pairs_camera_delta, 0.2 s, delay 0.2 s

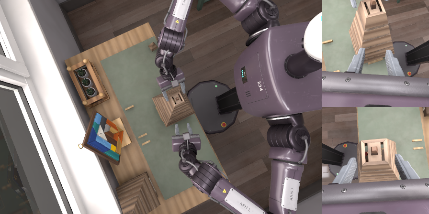R 66 -58 837, 25 61 75, -90 43 -5, 75. L 97 89 801, -4 -58 82, 100 -6 0, 40. Base. Camera 1191, 0 -12 -99

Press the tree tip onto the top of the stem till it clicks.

R: position x=-25 y=-64 z=+19 rotation rx=+1.2 ry=+1.5 rz=+8.5 grip=-11 | L: position x=+0 y=-1 z=+0 rotation rx=-0.1 ry=+0.0 rz=+0.0 | base forward=+0 left=+0 turn_left=+0.0
